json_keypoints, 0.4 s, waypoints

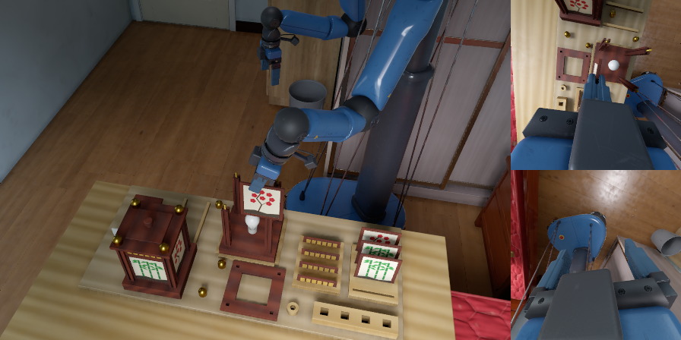R 310 -225 983, 0 0 -100, 0 -100 0, 94. L 585 393 1117, 29 -18 -94, -53 -85 0, 4. Base. Camera 829 1082 1940, -23 -65 -72, -94 33 0
{"right": {"points": [309.8, -225.1, 1102.8, 310.3, -168.3, 982.7, 310.5, -282.3, 982.9]}, "left": {"points": [549.4, 414.1, 1229.5, 578.3, 382.8, 1116.7, 590.9, 403.1, 1116.8]}, "base": [0.0, 0.0, 0.000]}

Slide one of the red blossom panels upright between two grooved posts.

{"right": {"points": [309.7, -225.2, 1102.5, 310.1, -168.4, 982.5, 310.4, -282.4, 982.6]}, "left": {"points": [575.3, 373.3, 1236.8, 605.2, 343.0, 1124.1, 616.0, 360.3, 1124.2]}, "base": [-0.1, 0.1, 0.000]}
